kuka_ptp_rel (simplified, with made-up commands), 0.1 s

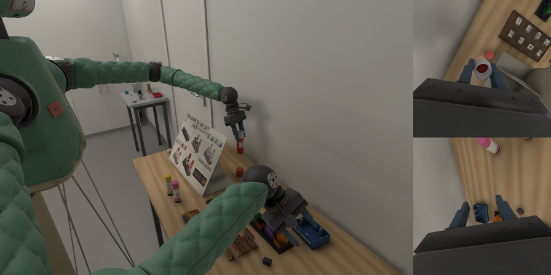R joints 43 61 -53 108 -142 71 123, 822 -446 209, 57 -15 -81, -82 -24 -53, 60. L joints 77 46 -90 96 -99 62 -7, 851 188 202, 18 -27 -95, -84 -55 0, 35. Torso joints 812. Base. Camera 500 -892 756, 15 89 -44, 98 -20 -7

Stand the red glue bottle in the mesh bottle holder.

L: PTP_REL {A1 0.82, A2 -2.01, A3 -0.37, A4 0.24, A5 -0.94, A6 0.59, A7 3.92}
L: GRIP(32.4)
